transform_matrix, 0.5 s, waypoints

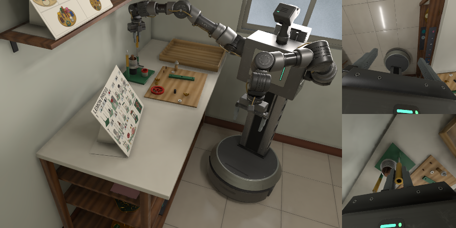R 298 -859 225, 0 0 -100, -95 30 0, 18. L 607 102 234, 0 0 -100, 0 -100 0, 110. Base. Camera 1576 373 1001, -64 -46 -62, -61 79 5
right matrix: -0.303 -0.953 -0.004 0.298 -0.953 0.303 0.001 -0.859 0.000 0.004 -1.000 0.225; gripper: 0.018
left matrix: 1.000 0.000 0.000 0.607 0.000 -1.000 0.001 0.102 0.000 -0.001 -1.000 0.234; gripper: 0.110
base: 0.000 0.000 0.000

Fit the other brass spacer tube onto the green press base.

right matrix: -0.302 -0.953 -0.001 0.297 -0.953 0.302 0.003 -0.859 -0.002 0.002 -1.000 0.168; gripper: 0.000
left matrix: 1.000 0.000 0.000 0.607 0.000 -1.000 0.000 0.102 0.000 0.000 -1.000 0.234
base: -0.001 0.000 -0.001
